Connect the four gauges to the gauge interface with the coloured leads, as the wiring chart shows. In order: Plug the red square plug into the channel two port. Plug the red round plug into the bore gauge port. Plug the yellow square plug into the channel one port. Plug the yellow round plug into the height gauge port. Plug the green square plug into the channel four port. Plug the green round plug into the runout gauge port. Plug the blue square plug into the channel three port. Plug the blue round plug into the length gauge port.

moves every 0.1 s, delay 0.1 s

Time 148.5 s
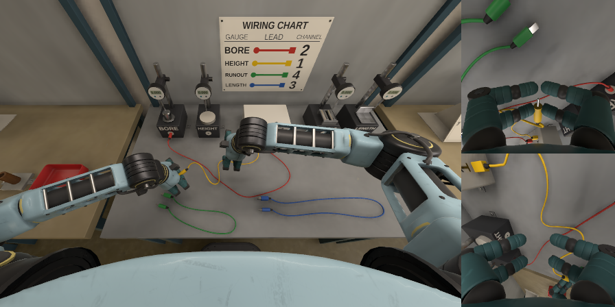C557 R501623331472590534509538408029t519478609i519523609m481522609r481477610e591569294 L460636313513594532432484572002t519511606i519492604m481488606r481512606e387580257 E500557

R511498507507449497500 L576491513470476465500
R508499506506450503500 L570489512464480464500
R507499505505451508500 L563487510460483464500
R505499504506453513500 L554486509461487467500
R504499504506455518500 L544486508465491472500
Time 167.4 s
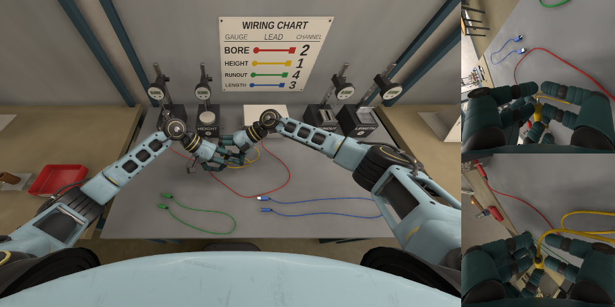C557 R494631332425562477566570471013t519486609i519515609m481515609r481484609e587580290 L497629319568570479433571521002t519511606i519492604m481488607r481512607e411596271 E500557

Rt500505500i500495500
Rt500505500i500495500m500501500r500499500
Rt500505500i500495500m500501499r500499499
Rt500505500i500495500
Ri500494499
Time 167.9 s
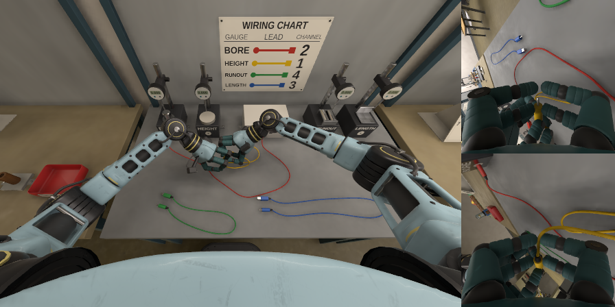C557 R494631332425562477566570471002t519492610i519510610m481514609r481486609e587579290 L497629319568570479433571521002t519511606i519492604m481488607r481512607e411596271 E500557

Rt500506495i500491493m500491495r500509495
Rt500511489i500483484m500483487r500517487
Rt500515484i500478476m500479481r500521481
Ri500479478m500480482r500519482
Rt500514487i500480480r500519483
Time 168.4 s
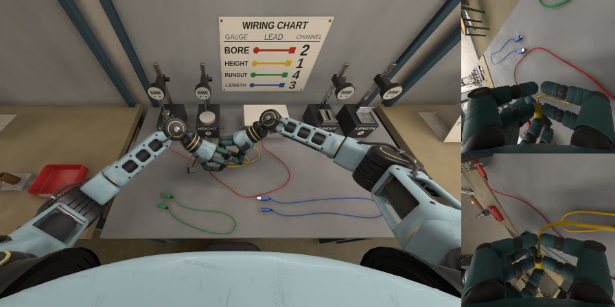C557 R494631332425562477566570471000t519494609i519508609m481511608r481489608e587580290 L497629319568570479433571521002t519511606i519492604m481488607r481512607e411596271 E500557

hold
Rt500512490i500482484
hold
hold
hold
Ri500482483
hold
hold
Ri500483484
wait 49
Li500499501r500496498
Lt500503501i500496502m500500499r500499499
Lt500505503i500492504m500496502r500503502
Lt500506503i500492504m500495502r500505502
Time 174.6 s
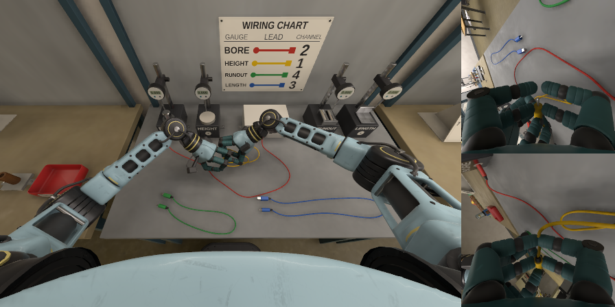C557 R494631332425562477566570471000t519495607i519506607m481511608r481489608e587580290 L497629319568570479433571521008t519513607i519489606m481487607r481513607e411596271 E500557

Li500494503m500495502r500505502
hold
L498497499t500505500i500494501m500495501r500505501
L493493499t500504500
R500499499500501499500 L483485499501500501500m500497500
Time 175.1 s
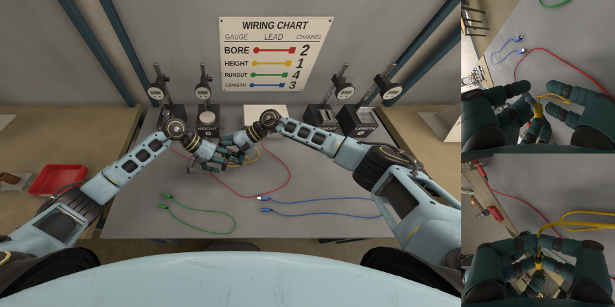C557 R494631332425562477566570471000t519495607i519506607m481511608r481489608e587580290 L496628319568570479433571521023t519520609i519481609m481481609r481520609e410595271 E500557

R500500500500504496500 L471477499502500502500
R500501501499510491500 L457474500505499506500
R500503502498518484500 L444480500509498513500
R499504503498526478500 L435488501514497520500
R499504504498533476500 L429496502519496525500
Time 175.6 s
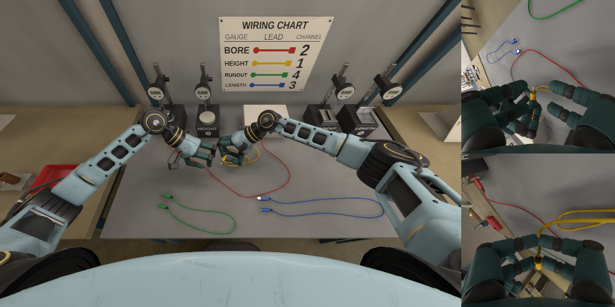C557 R494632333432572487570559459000t519495607i519505607m481511608r481489608e589575292 L479621319560579487425561525026t519521609i519479609m481479609r481521609e398588267 E500557

R499503505498539476500 L425501502521496528500
R498503504498543479500 L423503503522495530500
R497502504499546483500 L423503503523495531500
R496503503499548488500 L423503504523495531500
R495503503499550493500 L426503503522495530500
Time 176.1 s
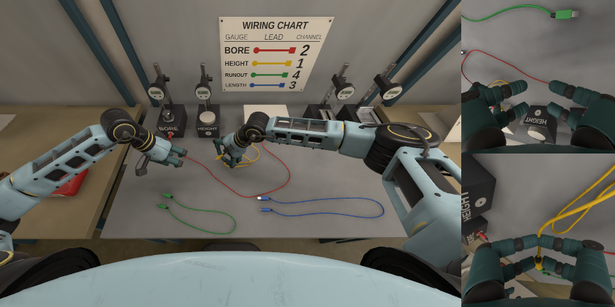C557 R494634335457589517549539422000t519495607i519506607m481511608r481489608e586567297 L448623322524596517407518531026t519521609i519479609m481479609r481521609e383573255 E500557

R493504503498551498500 L431502503521496527500
R492505502495552504500 L443501502518497523500
R489505501492552510500e480519499 L458500501513498517500
R488506501489552514500 L474499500509498511500
R486507501488551517500 L487499500
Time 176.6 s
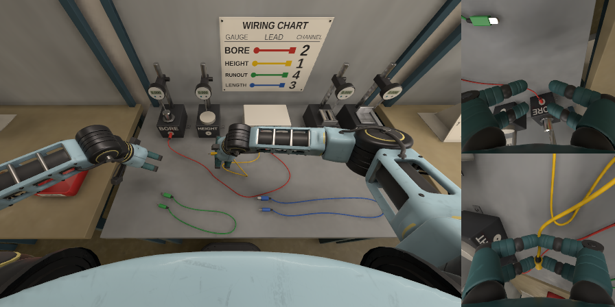C557 R490636337472589535484531406000t518495607i519506607m481511608r481489608e578573298 L426623323495592539405484527026t519521609i519479609m481479609r481521609e377560246 E500557

R485507501487551519500
R484508501487551520500
R483508502488551520500 L500500499500500501500
R482508503489551519500
R481508504490551519500e472521489
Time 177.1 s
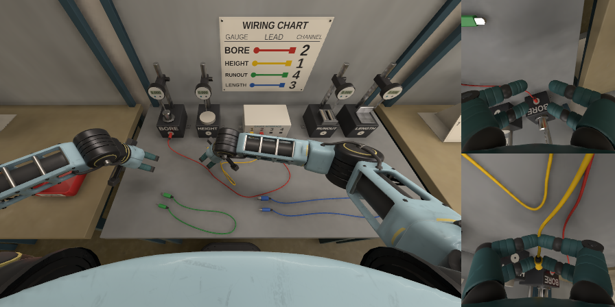C557 R483640338474589538421503438000t518495607i519505607m481511608r481489608e570583294 L424623323493591541405481526026t519521609i519479609m481479609r481521609e377560246 E500557

R481509505491551519500e470519489
R482511508492548518500
R484516515494542516500
R488519519496533513500
R493519520498521508500 L501499499
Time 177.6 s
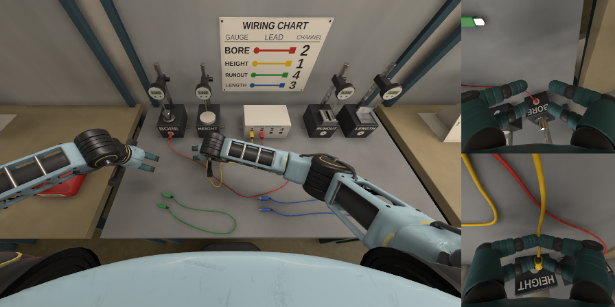C557 R476645343479588542402478497000t519495607i519505607m481511608r481489608e558590289 L424624324493591541405481526026t519521609i519479609m481479609r481521609e377560246 E500557

R497514516
R500509509
hold
hold
hold
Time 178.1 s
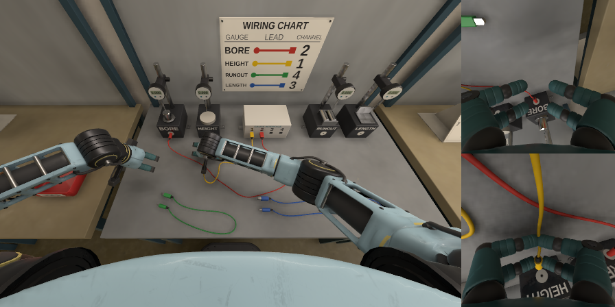C557 R475649347480588544403475506000t519495607i519505607m481511608r481489608e554590288 L424624323493591541405481526026t519521609i519479609m481479609r481521609e377560246 E500557

hold
hold
hold
R501499500 L502499499
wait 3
R502497506500499500500
R502496514500498500500
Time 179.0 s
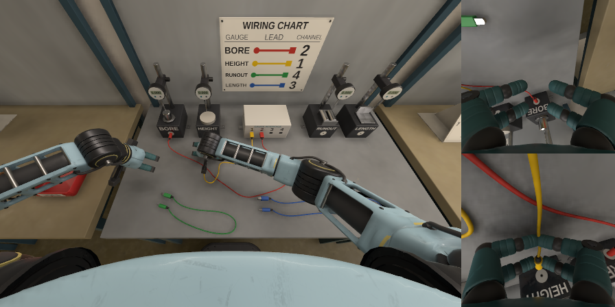C557 R475649348480588544403475506000t519495607i519505607m481511608r481489608e554590289 L424623323493591541405481526026t519521609i519479609m481479609r481521609e377560246 E500557

R502495524499497499500
R502495528499497499500
R501495526
R501496520
R501497512501499500500
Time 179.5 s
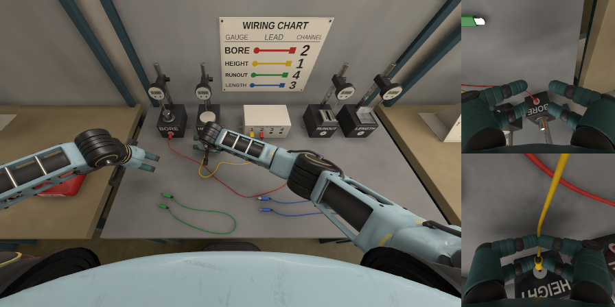C557 R475648357480588542403476503000t519495607i519505607m481511608r481489608e549586291 L424624323493591541405481526026t519521609i519479609m481479609r481521609e377560246 E500557

hold
hold
R501499501500500500500
hold
hold
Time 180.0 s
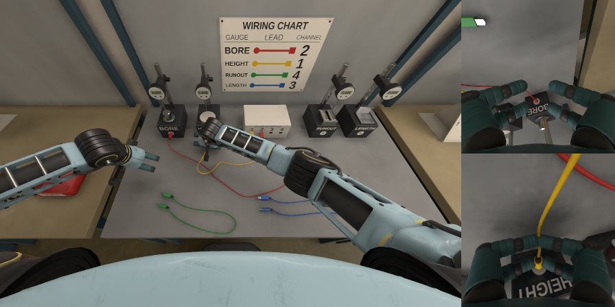C557 R475647360480588542403476502000t519495607i519505607m481511608r481489608e548585292 L424623324493591541405481526026t519521609i519479609m481479609r481521609e377560246 E500557

hold
R501499505
R501500509
R501499512
R502499512
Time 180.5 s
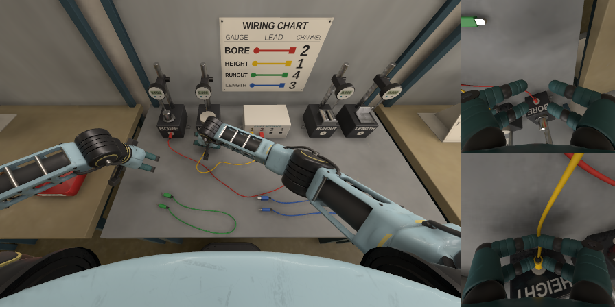C557 R475648361480588542403476503000t519495607i519505607m481511608r481489607e546584292 L424623324493591541405481526026t519521609i519479609m481479609r481521609e377560247 E500557

R502499511m500481483
hold
R502499503
R502499499
R502500497
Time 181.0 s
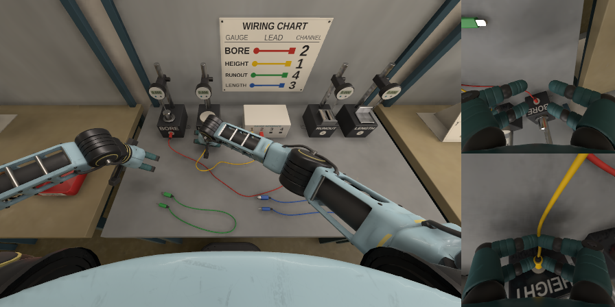C557 R475648363480588543403476502000t519495607i519505607m481511608r481489607e545584293 L424623324493591541405481526026t519521609i519479609m481479609r481521609e377561247 E500557

R502500497
R502499497
hold
hold
hold
Rr500518484 L502500496500503501500t500502500i500498500m500498500r500502500
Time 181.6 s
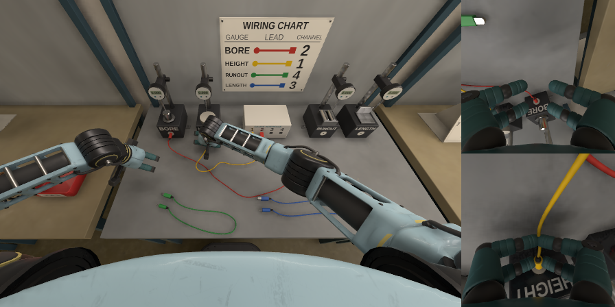C557 R476648361480588542403476502000t519495607i519505607m481511608r481489608e546584291 L424624323493591541405481526026t519521609i519479609m481479609r481521609e377560246 E500557

R501498497t500506494i500489490m500486488r500513489 L502502494499508503500
R503493494t500496499i500501498m500496497r500503497 L504505489498517507500
R505486490t500491502i500508502m500502501r500497501 L506507485496525510500
R512474483500499501500t500483502i500518503m500512501r500488501 L508510479494534513500
R522465477t500483501i500519502m500514500r500486501 L511512476493541515500
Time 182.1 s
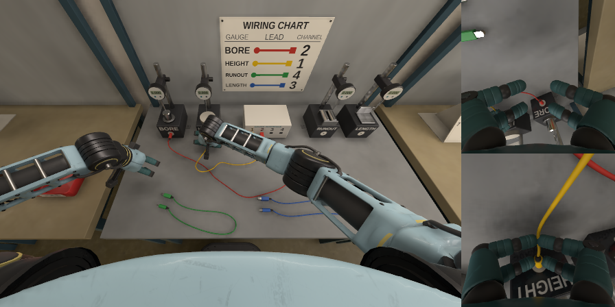C557 R476645359480588542403476502005t519489608i519510608m481512608r481488608e551585292 L426625320494592539414475544030t519523609i519477610m481477609r481523609e377559244 E500557

R539468475500498499500t500489500i500513500m500510500r500490500 L512514475491546515500
R554475476500497496500t500497500i500504500m500503500r500496500 L513514476489548515500
R566483476500496493500t500501500e564499495 L513514477486548513500
R571488476500496492500t500502500r500501500e565495491 L514515477483548511500
R573490475499496491500i500499500 L515515477481547509500
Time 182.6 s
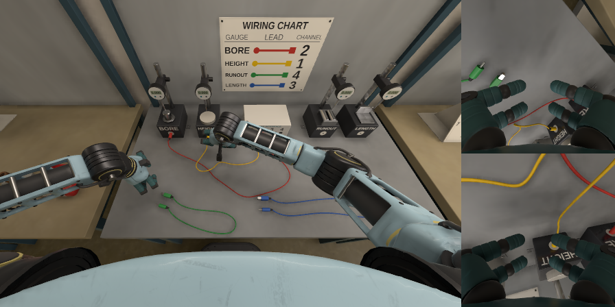C557 R494634351481589542402480499031t519476609i519524609m481523609r481477609e575586291 L430631311497596529463472589030t519523609i519477610m481477609r481523609e377561245 E500557

R574490475499497491500 L515516477479546506500
R575490476499497491500 L515518480480542503500
R575490476500496491500 L513521483483535501500
R575490476500496490500 L510521489488524500500
R574490476499496490500e554476469 L506520493493514500500
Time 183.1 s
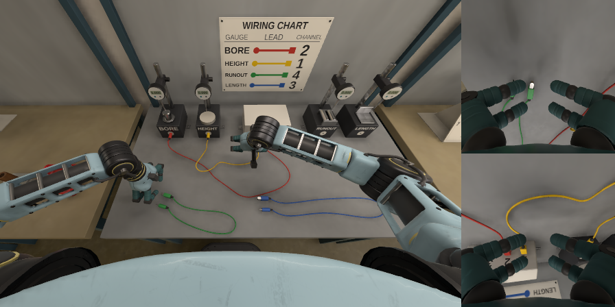C557 R523631342489590542401491494030t519477609i519523609m481522609r481477609e599581282 L435639303500600504520497598030t519523609i519477610m481477609r481523609e380570250 E500557

R574490475499496490500e552471466 L503513496
R574490476499497491500 L501507497
R574489476499497491500
R573489476499496491500
R571490476499496491500
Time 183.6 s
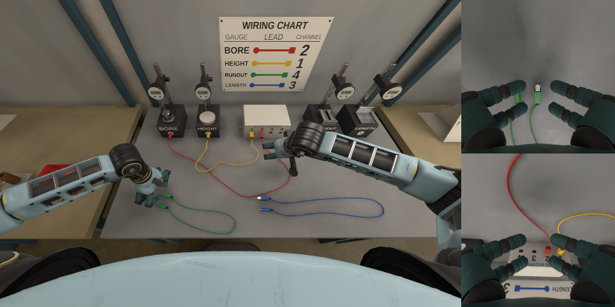C557 R552626333498591542401504489030t519477609i519523609m481522609r481478609e619569266 L436643301500600499529501596030t519523609i519477610m481477609r481523609e381572251 E500557

R566491478499497491500
R553492482499498493500
R539494487499498495500
R522496492
R511498496
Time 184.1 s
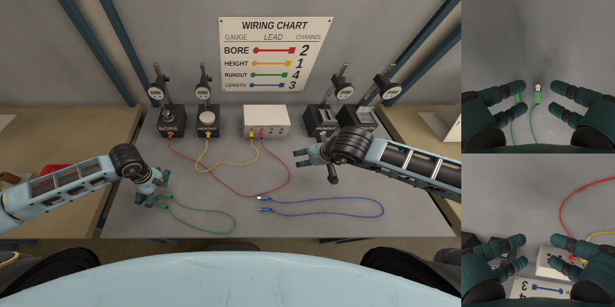C557 R575623326505591541402513484030t519477609i519523609m481522609r481478609e627557252 L436643302500600499529501596030t519523609i519477610m481477609r481523609e381572251 E500557

R504499498500500499500
hold
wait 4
R499500499 L499500499
hold
hold
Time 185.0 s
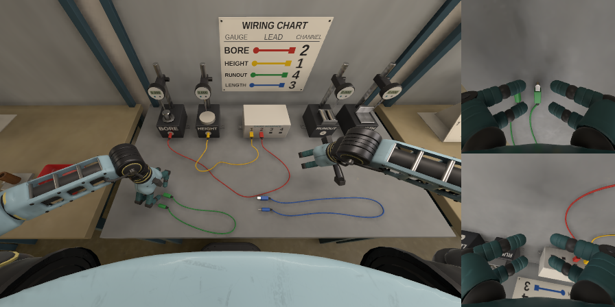C557 R576623325506591541402514484030t519477609i519523609m481522609r481478609e627556252 L436643302500600499529501596030t519523609i519477610m481477609r481523609e381572251 E500557

hold
L499506499t500498500i500502500m500502500r500498500
L499514499501500500500t500498499i500504498m500503498r500496498
L499521499t500496500i500504500m500503500r500496500
L500524499t500498499i500504498m500503499r500496498
L500522498t500496501i500504501m500504501r500496501
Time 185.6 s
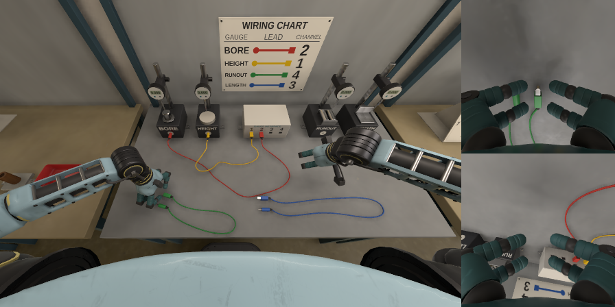C557 R576623325506591541402514484030t519477609i519523609m481522609r481478609e627556252 L436648302500600500528500596024t519520609i519480609m481480608r481520609e382574251 E500557

L500519498t500499500i500501500m500501500r500499500
R500499499 Lt500497499i500504499m500504499r500496499
L500506499t500498500i500502500m500503500r500498500
Lt500498499i500503498m500503498r500497498
Lt500496498i500506497m500506497r500494497
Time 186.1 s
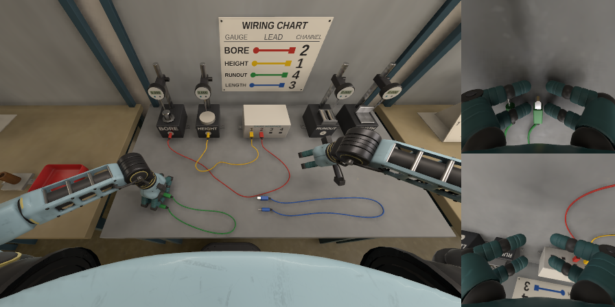C557 R576623325506591541402514484030t519477609i519523609m481522609r481478609e627556252 L436653302500600500529500596016t519516608i519484608m481484608r481515608e383576251 E500557

Lt500494497i500509495m500508495r500491495
hold
Lt500496499i500506498m500507497r500493497
hold
Li500501500
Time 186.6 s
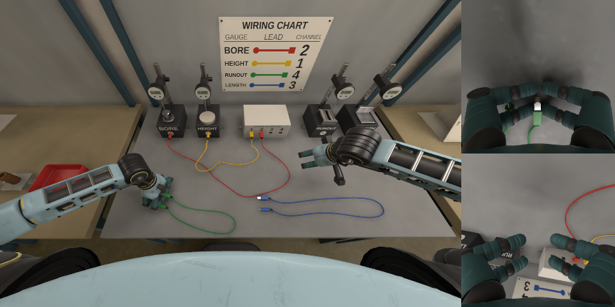C557 R576623325506591541402514484030t519477609i519523609m481522609r481478609e627556252 L436654302500600500529500596001t519510605i519493604m481487606r481512606e383576251 E500557

hold
hold
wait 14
R493499499500500501500 L500497499
R485499498500500502500 L500493499
R470499497500499504500 L500486500
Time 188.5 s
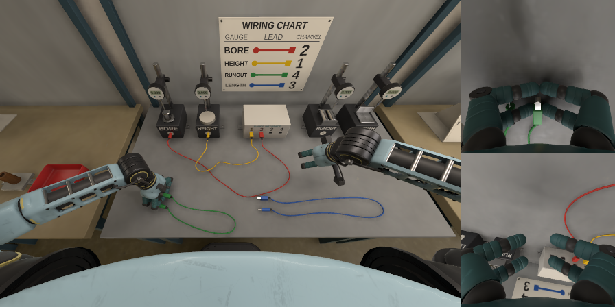C557 R575623325505591541402513484030t519477609i519523609m481522609r481478609e627557252 L436653301500600500529500596000t519509605i519494604m481488607r481512607e382576251 E500557

R455499497500498505500 L502480501502500500500
R440499496500497507500e484525531 L510470506506504499500
R430499495500497509500e478529537 L521463512512510499500
R424499494499497510500e473531540 L538462521521518498500
R422499493498497512500 L554467530528525498500
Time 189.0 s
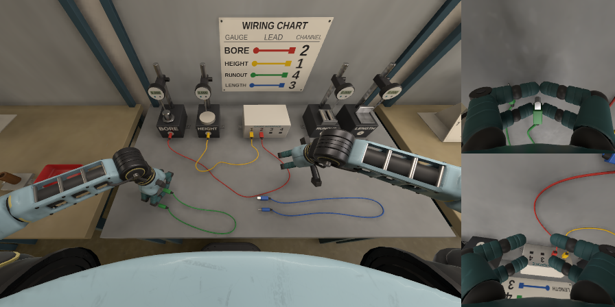C557 R552623324496591540402504481030t519477609i519523609m481522609r481478609e621567264 L441642305501599511537489592000t519509605i519494604m481488607r481512607e382573252 E500557

R421498493495495517500 L566474536528530499500
R421498493492494524500 L573480539523533499500
R424497493487492531500 L578485541517535495500
R428496493484491537500 L579488540512537489500
R439496493484491537500e489514502 L576490537510537479500
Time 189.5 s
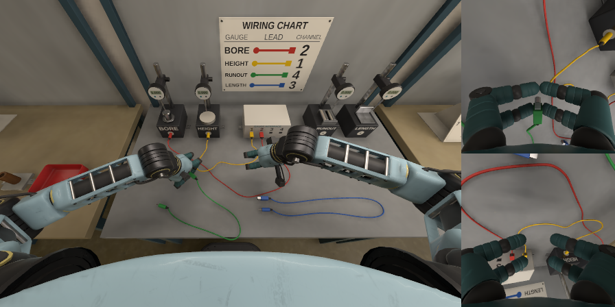C557 R520623321464589527408470475029t519477609i519523609m481522609r481478609e609578274 L470634321518592535570463561000t519509605i519494604m481488607r481512607e394585263 E500557

R451495495486492534500 L571490532508536471500
R466495497490494527500 L560490527508531466500
R477496498493496520500 L548490523508525466500
L534491518507517472500
R495499499 L522493513505510479500
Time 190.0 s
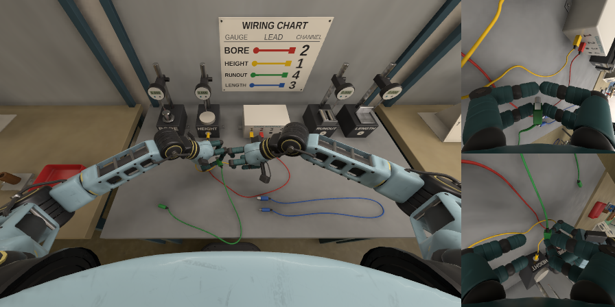C557 R505621319434574510426437475029t519477609i519523609m481522609r481478609e607582274 L494630332564572526568431526000t519509605i519494604m481488607r481512607e400588268 E500557

L512496507503505487500
R500499499500500501500
hold
hold
R500500499
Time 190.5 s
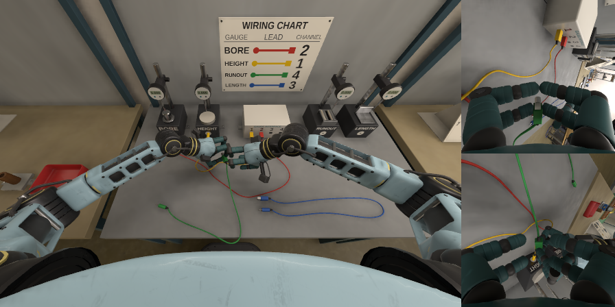C557 R504621319432573510428436475029t519477609i519523609m481522609r481478609e607582273 L497629334573564525561423521000t519509605i519494604m481488607r481512607e401590268 E500557

hold
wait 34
R494505500502500501500t500501500i500498500m500499500r500501500
R488511501503500501500t500503499i500496498m500496498r500504498
R481519502504501501500t500501499i500498499m500498499r500502499
R477523502504501501500t500505500i500495500m500495500r500504500
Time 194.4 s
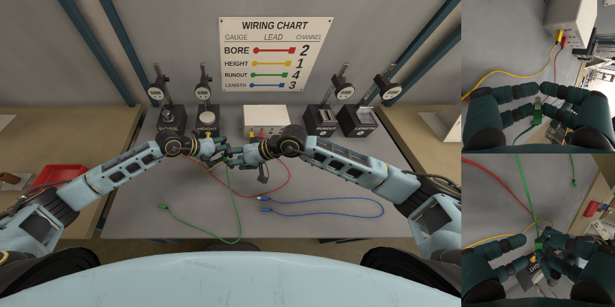C557 R502623320431572511428435474026t519479608i519521608m481521608r481479608e604584274 L497629334573564525561423521000t519509605i519494604m481488607r481512607e401590268 E500557

R478522502t500504501m500496501r500504501
R482517501t500504501i500496501m500496501
R489511500502500500500t500505501i500495501m500496501r500504501
Rt500505500i500495500m500495500r500504500
Rt500505500i500495500m500495500r500505500
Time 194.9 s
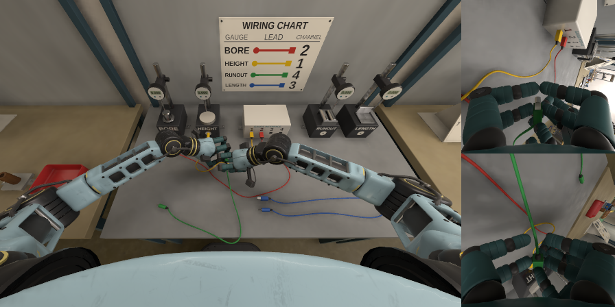C557 R495631321431571513428436473014t519485609i519515609m481515609r481484609e599589275 L497629334573564525561423521000t519509605i519494604m481488607r481512607e401590268 E500557

Rt500505500i500495500m500500499r500499500
Rt500505500i500495500m500501500r500499500
Rt500505500i500495500
Rt500505500i500495500
Rt500505500i500495500
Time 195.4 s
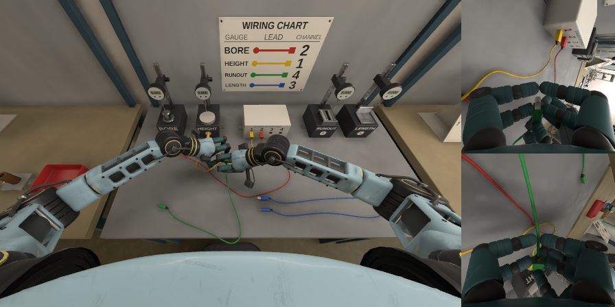C557 R495631321431571514428436472001t519492610i519509610m481515609r481484609e599589275 L497629334573564525561423521000t519509605i519494604m481488607r481512607e401590268 E500557

Rt500501498i500498498m500499499r500501499
Rt500507493i500489491m500489493r500511493
Rt500512488i500482483m500482486r500518486
Rt500515486i500479479m500479481r500521482
Rm500480482
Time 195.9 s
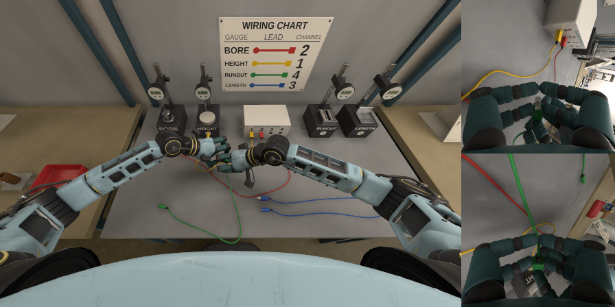C557 R495631321431571514428436472000t519494608i519506608m481513608r481487608e599589275 L497629334573564525561423521000t519509605i519494604m481488607r481512607e401590268 E500557

Rt500513489i500482482
Ri500482483r500519483
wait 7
Lt500501501i500499501m500505497r500495497
Lt500504502i500494503m500501499r500500499
Lt500507503i500490505m500497501r500504501
Rt500512490 Lt500507503m500496502r500505502
Li500494503m500495502r500505502
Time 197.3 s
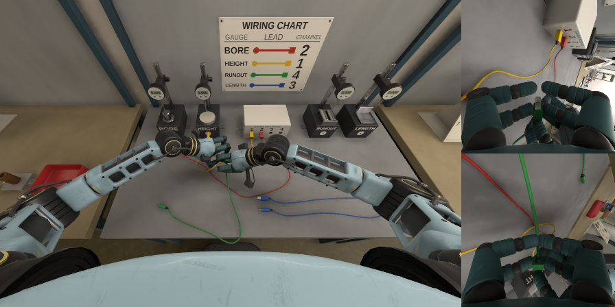C557 R495631321431571514428436472000t519495607i519505608m481512608r481487608e599589275 L497629334573564525561423521010t519514608i519488607m481486608r481514608e401590268 E500557

L500499499t500503501i500496501r500504501
L497496499t500504500i500494500m500495500r500505500
L491492498t500504500i500495500m500496500
R503500500501501497500 L479484498500500501500
R507501502502502494500 L466477498500500503500
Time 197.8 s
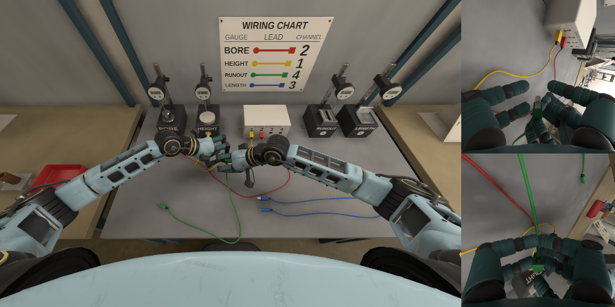C557 R495631321431571514428436472000t519495607i519505608m481512608r481487608e599589275 L496628334572564525561423521024t519520609i519480609m481480609r481520609e399588267 E500557

R517503505504505487500 L452476497501499508500
R527506508506507479500 L440481496502498515500
R542508513509511471500 L432487496503496522500
R555510518512513465500e503488510 L427493496503495528500
R565511522512515466500e507487506 L425496497503494531500
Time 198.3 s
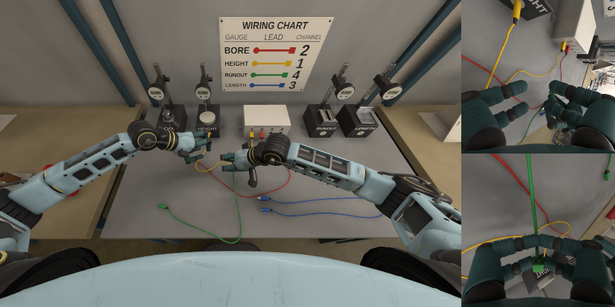C557 R505633324452584525413457475000t519495607i519505608m481512608r481487608e600586277 L474621333560575529572434521026t519521609i519479609m481479609r481521609e387576261 E500557

R571510524511515470500e512486501 L424497497504493533500
R573510524508513478500e519486493 L423498497504493533500
R574510523504511485500e524484488 L423498497504493533500
R574511522501510489500 L427497497504494531500
R574512522498509492500 L433497497504494529500
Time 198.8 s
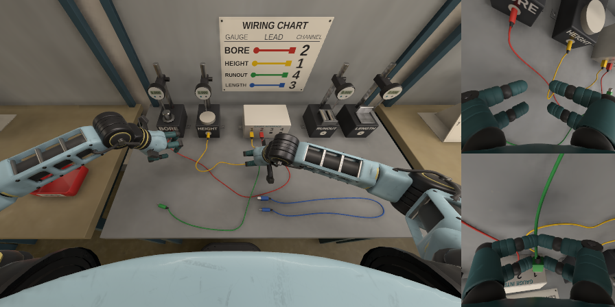C557 R533638334487591540401491488000t519495607i519505608m481512608r481487608e608580274 L443620332520591537591469526026t519521609i519479609m481479609r481521609e380564255 E500557

R566516524497508493500 L447497497503495524500
R555521528497507494500 L461498498502496518500
R538521527498505496500 L476499498501497511500
R523519523
R510513515
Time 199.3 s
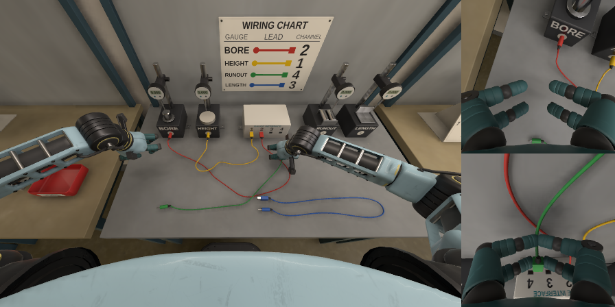C557 R556645345498593537400499498000t519495607i519505608m481512608r481487608e610578272 L424619332494591541595492531026t519521609i519479609m481479609r481521609e378560252 E500557

R503507508
hold
hold
hold
R501499507
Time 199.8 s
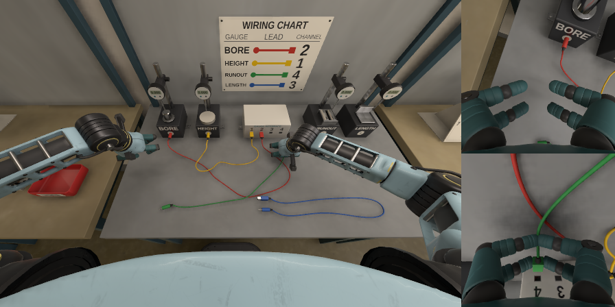C557 R557648348499593538400499499000t519495607i519505608m481512608r481487608e609579273 L424620332493591541595494531026t519521609i519479609m481479609r481521609e378560252 E500557

R501498515500499500500
R501497524500498500500
R501496528
R501497526
R501497520500499500500
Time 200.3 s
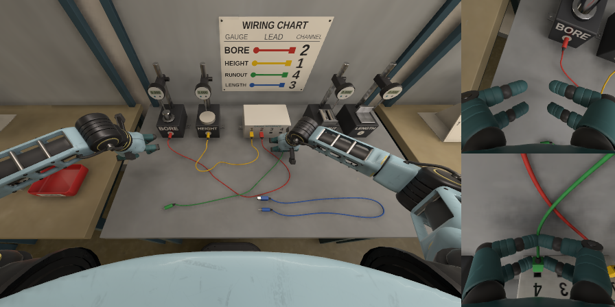C557 R558647357498593537400499497000t519495607i519505608m481512608r481487608e605579278 L424620332493591541595494531026t519521609i519479609m481479609r481521609e378560252 E500557

R500498512
Re496497506
hold
hold
hold
